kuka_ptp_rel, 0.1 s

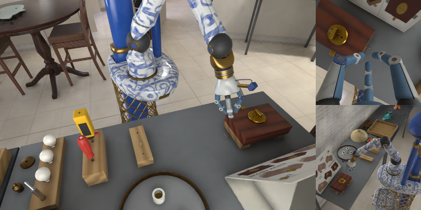R joints -43 24 -30 114 29 27 94, 535 155 140, 34 12 -93, -16 -97 -18, 21, tips 0 -18 146, 16 9 147, -16 9 146. Torso joints 517. Base. Camera 868 -291 649, -67 30 -68, 46 89 -5

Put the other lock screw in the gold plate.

PTP_REL {A1 2.33, A2 -1.62, A3 -0.13, A4 2.89, A5 -0.25, A6 -1.25, A7 -3.07}
